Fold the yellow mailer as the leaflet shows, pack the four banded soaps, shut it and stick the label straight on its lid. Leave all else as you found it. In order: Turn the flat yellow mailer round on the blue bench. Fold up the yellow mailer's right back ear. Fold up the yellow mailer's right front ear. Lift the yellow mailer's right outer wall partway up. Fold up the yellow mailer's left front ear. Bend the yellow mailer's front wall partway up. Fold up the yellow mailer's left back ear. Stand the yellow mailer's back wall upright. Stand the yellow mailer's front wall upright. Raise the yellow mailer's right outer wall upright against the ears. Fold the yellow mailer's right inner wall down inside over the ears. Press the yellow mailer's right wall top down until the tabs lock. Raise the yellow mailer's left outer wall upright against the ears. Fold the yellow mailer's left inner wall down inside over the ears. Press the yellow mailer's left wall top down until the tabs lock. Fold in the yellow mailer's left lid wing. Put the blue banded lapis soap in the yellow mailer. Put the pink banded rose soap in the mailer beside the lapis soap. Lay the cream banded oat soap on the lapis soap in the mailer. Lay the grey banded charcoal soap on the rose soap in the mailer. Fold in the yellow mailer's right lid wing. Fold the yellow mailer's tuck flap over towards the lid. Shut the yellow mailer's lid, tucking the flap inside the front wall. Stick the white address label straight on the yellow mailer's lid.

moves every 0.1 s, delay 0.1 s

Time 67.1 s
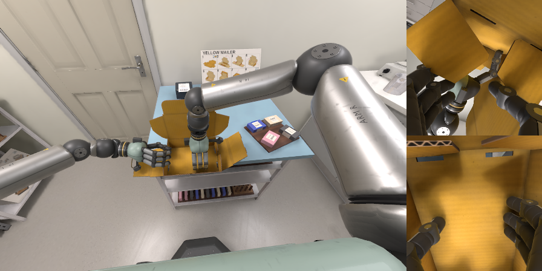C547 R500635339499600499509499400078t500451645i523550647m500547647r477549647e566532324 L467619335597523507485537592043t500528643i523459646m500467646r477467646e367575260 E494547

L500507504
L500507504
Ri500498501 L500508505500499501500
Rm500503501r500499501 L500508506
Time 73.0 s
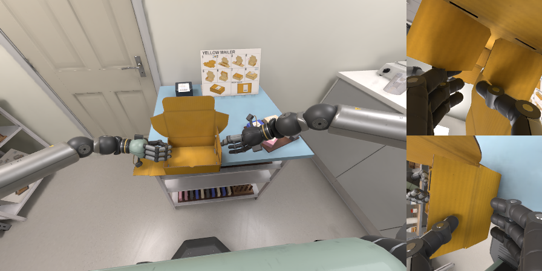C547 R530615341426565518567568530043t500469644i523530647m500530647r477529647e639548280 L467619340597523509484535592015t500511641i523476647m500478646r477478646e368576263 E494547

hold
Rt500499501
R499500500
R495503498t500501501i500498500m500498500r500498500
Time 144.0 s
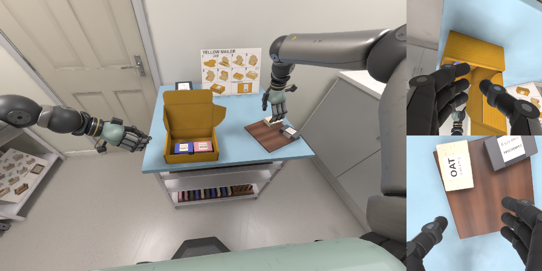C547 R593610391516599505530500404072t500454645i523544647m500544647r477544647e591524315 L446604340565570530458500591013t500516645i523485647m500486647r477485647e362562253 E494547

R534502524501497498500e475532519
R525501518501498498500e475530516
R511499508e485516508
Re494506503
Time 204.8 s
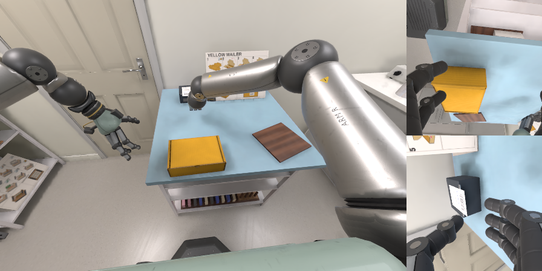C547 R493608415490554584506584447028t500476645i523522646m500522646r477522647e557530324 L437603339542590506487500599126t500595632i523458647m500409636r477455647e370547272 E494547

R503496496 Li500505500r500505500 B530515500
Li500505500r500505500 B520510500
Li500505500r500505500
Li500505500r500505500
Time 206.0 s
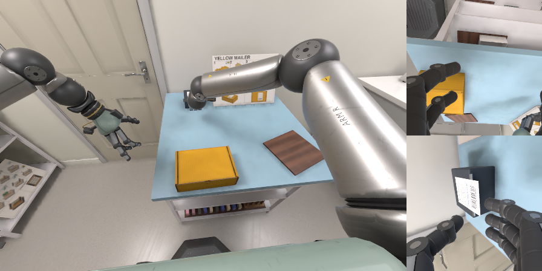C547 R493607415490553584507585447028t500476645i523522646m500522646r477522647e558530322 L437602338542590506487500599126t500595632i523475647m500409636r477471647e370547271 E494547

Li500505500r500506500
Li500505500r500506500
Li500505500r500506500
Li500505500r500506500
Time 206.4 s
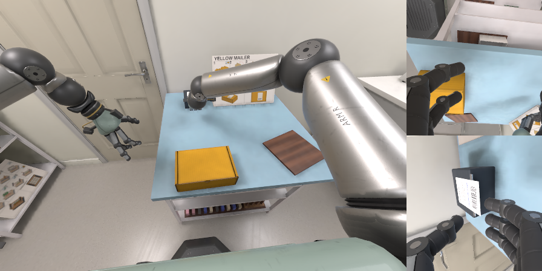C547 R493607415490553584507585447028t500476645i523522646m500522646r477522647e558530322 L437602338542590506487500599126t500595632i523480647m500409636r477478647e370547271 E494547

Li500505500r500506500
Li500505500r500506500
Li500506500r500506500
Li500506500r500506500
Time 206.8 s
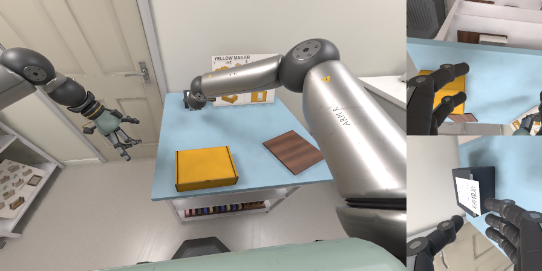C547 R493607415490553584507585447028t500476645i523522646m500522646r477522647e558530322 L437602338542591506487500599126t500595632i523485647m500409636r477484647e370547271 E494547

Li500506500r500506500
Li500506500r500506500
Li500506500r500506500
Lt500493504i500501499m500502501r500501499
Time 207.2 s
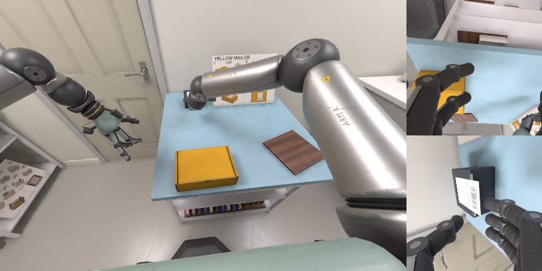C547 R493607415490553584507585447028t500476645i523522646m500522646r477522647e558530322 L437602338542590506487500599126t500595632i523491647m500409636r477490647e370547271 E494547

Lt500466514i500503498m500505503r500503498
Lt500471512i500502500m500503502r500503500
Lt500474509m500505504
Lt500483503m500505504
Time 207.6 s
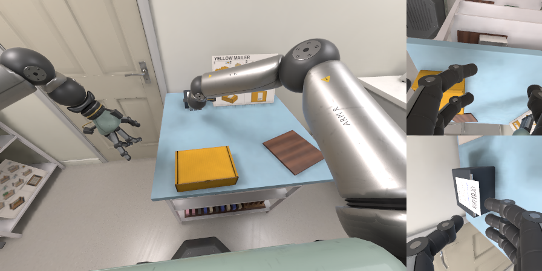C547 R493607415490553584507585447028t500476645i523522646m500522646r477522647e558530322 L437602338542590506487500599126t500571643i523495646m500413638r477495646e370547271 E494547

Lt500486501m500505504r500501500
Lt500486500m500506504
Lt500487500m500507504
Lt500489500m500507504
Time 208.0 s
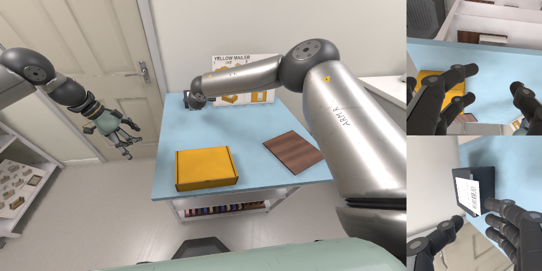C547 R493607415490553584507585447028t500476645i523522646m500522646r477522647e558530322 L437602338542590506487500599119t500555645i523496647m500418643r477496647e370547271 E494547

Lt500491500m500507503
R501502501502500500500 Lt500493500m500507502
R500509506509500501500e501520505 Lt500495500m500506501
R500517510515499502500e502531508 Lt500495500
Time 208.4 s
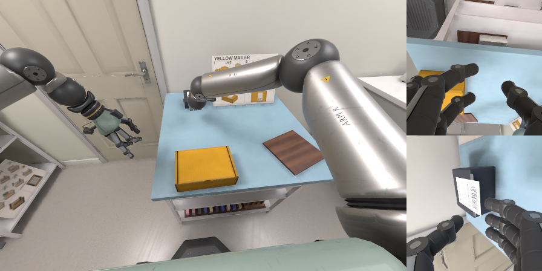C547 R492608416490550586507586450028t500476645i523522646m500522646r477522647e558534323 L437602338542590506487500599100t500545645i523496647m500427646r477496647e370547271 E494547

R501520512517499503500e500534507 Lt500495500m500505500
R500518512517499503500e496533505 Lt500495500m500505500
R499517512515500502500e492534503 Lt500495500m500505500
R499512513513500502500e490531502 Lt500495500m500505500
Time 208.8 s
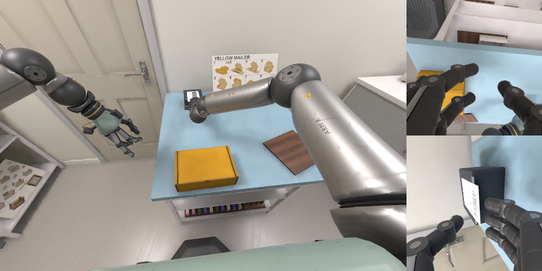C547 R492616422488528595504596472028t500476645i523522646m500522646r477522647e557547325 L437602338542591506487500599089t500540645i523496647m500433647r477496647e370547271 E494547

R499508515510499502500e491527500 Lt500495500m500505500
R499504515507499501500t500503500i500499501m500499501r500496500e491522500 Lt500495500m500505500
R500502511t500505500i500496500m500496500r500494499e494518499 Lt500495500m500505500e502501503
R501499506502500500500t500505500r500494499e497510499 Lt500495500m500505500
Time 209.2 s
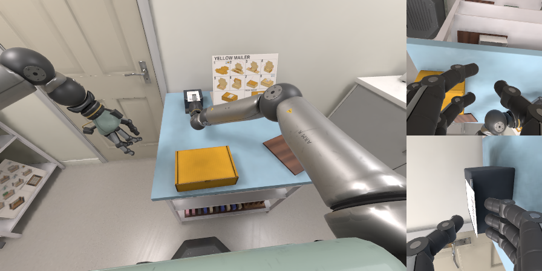C547 R491619429487515598502599485027t500477645i523522647m500522647r477521647e555556325 L437602338542590506487500599078t500535645i523496647m500439647r477496647e370547271 E494547

R501499501t500505500i500495500m500495500r500494500 Lt500495500m500505500
Rt500505500i500495500m500495500r500495500 Lt500495500m500505500
Rt500505500r500495500 Lt500495500m500505500
Rt500505500i500495500m500495500r500495500 Lt500495500m500505500
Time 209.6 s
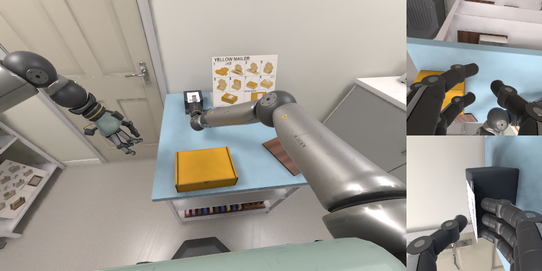C547 R491621430487514598502599486016t500483645i523517647m500517647r477514647e554559325 L437604338542591506487500599068t500530645i523496647m500445647r477496647e370548271 E494547

Rt500505500i500495500m500495500r500495500 Lt500494500m500505500
Rt500505500i500495500m500495500r500495500 Lt500495500m500505500
Rt500505500i500495500m500495500r500495500 Lt500495500m500505500
Rt500505500i500495500m500495500r500495500 Lt500494500m500505500
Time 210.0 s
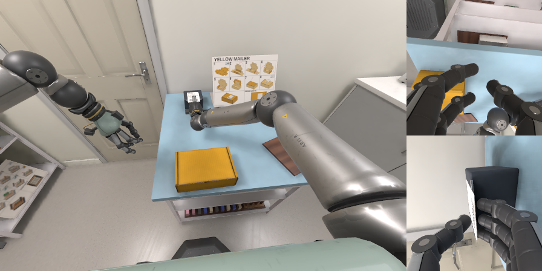C547 R491621430487514598502599486005t500488645i523512647m500512647r477509647e554559325 L437604338542590506487500599057t500525645i523496647m500451647r477496647e370548271 E494547

Rt500505500i500495500m500495500r500496500 Lt500495500m500505500
Rt500504500i500495500m500495500 Lt500495500m500505500
Rt500502499i500499499m500499499r500498499 Lt500495500m500505500
Rt500505498i500498499m500497499r500497499 Lt500495500m500505500
